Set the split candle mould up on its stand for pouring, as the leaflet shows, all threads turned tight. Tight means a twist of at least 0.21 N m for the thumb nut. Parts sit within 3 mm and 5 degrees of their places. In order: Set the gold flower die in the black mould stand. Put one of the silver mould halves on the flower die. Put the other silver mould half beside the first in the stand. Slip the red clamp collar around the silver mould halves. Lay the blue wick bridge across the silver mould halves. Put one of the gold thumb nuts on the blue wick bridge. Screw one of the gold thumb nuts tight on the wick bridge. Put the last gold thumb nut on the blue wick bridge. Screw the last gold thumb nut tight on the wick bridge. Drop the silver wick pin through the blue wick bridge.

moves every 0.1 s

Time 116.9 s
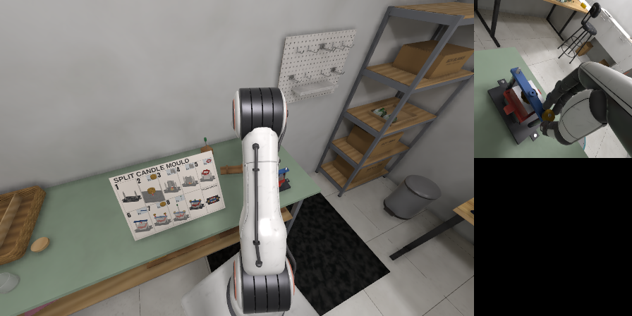C545 R536674400499600501577501436021t521539677i534581678m509581678r486557594l470555585e511550336 E464545

Ri499501499m500495500
Rt501508498i499495499m500499499r500500499l500500499
Rt501518496i498490498m500495497r500500496l501500496
Rt502526493i498486496m499491494
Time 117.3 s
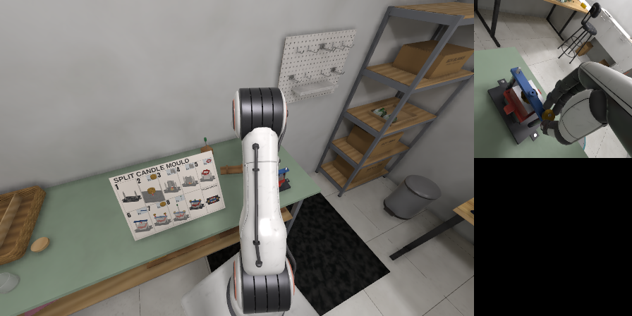C545 R536674400499600501577501436018t521542677i534581678m509581678r486557591l470556583e511550336 E464545

R500502502500502500500t502520495i498489497m500492496r500500496l501501496
R499502502500512500500r500500496l501501496
R499501502500522501500m500492496r500500496
R499502502500527501500r500501496l501501497
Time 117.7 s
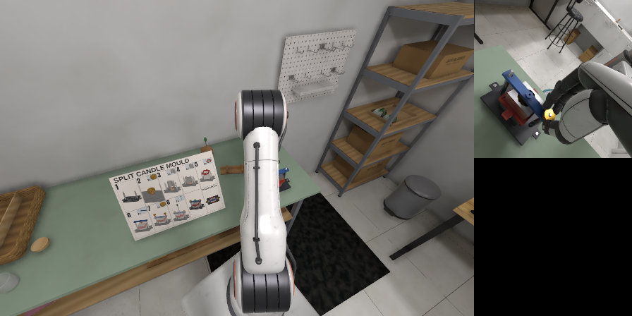C545 R536674401500600502561502420017t517543676i535580678m509583678r486557586l470557578e512552339 E464545

R499502501499528501500t506518495m499490495r500501496l500501497
R499502501499527501500t508521494i497490496m499487494r500501496l500501497
R499502501500527501500t510523493i497488495m499486493r499501496l500501497
R500502501500528501500t511526492i496487495m498485493l500501497
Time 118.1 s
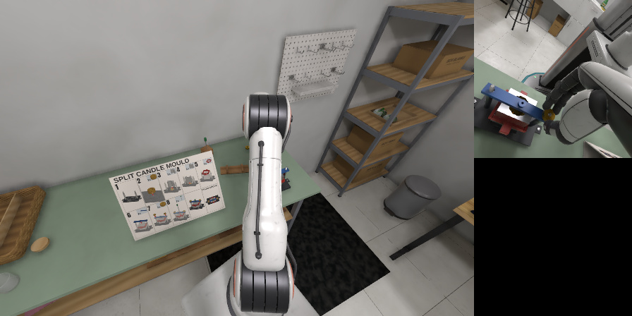C545 R535674400500600502523501403016t515543676i535579678m509582677r486558582l470558574e516558344 E464545

R500502502500528501500t512525493r499502498
R500501501500527502500l500501498
R499501501500527502500t512525493r500502499
R498502501500528501500
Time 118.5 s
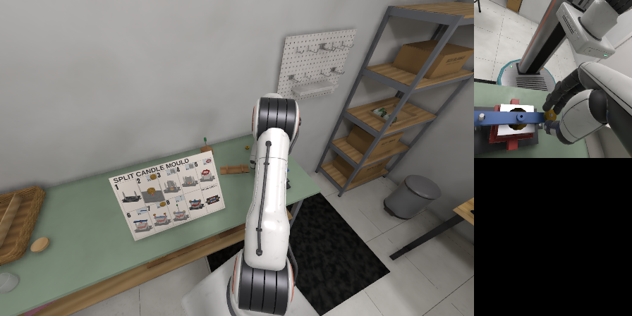C545 R535674400500600501482501402015t514544676i534577677m508583678r486560580l469559572e522561346 E464545

R497502501501529501500
R497501501501528502500t517525492i497491496m500484493r500501499
R497501502500526502500
R497501503500517502500t520526492
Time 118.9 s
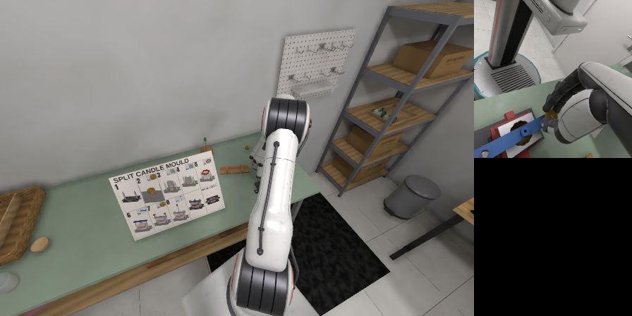C545 R536674400500600501447501415013t523545676i533574676m509585678r486561579l469559572e528561346 E464545

R496501503501507501500t507524492i498493497m499481491
Rt496521493i498493497m499485494
Ri499492497m499485494
R496501506501500501500t494512496i499494498m499489496
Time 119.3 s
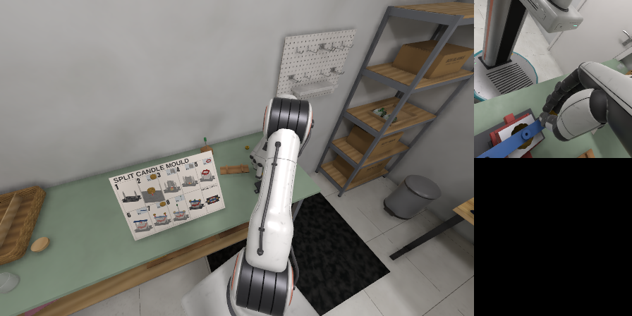C545 R536674399500600501444501417005t531552674i533572676m509583678r486561579l469559572e529560345 E464545

Rt498504499i500498500m500496499
Rt501500500i499501500m500500499
R496501505t500499500i499502500m500501500
R496501505501496500500t499498499i499502499m500501499
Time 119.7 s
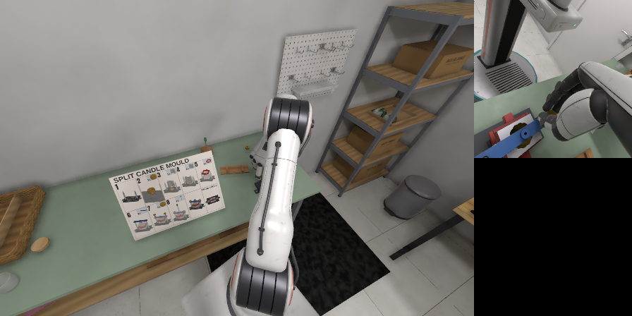C545 R535674400500600501444501417009t535551674i533577677m509585678r486561579l469559572e529560345 E464545

R497501504501479500500t498498500i499501499m500501500
R498501503500461500500t495493501i500507500m500506500r500499502l500499502
R498502503500453499500t489486502i500512500m500510500r500496505
R499502504500451499500t486482503i500514500m500508500r500497509l500499506
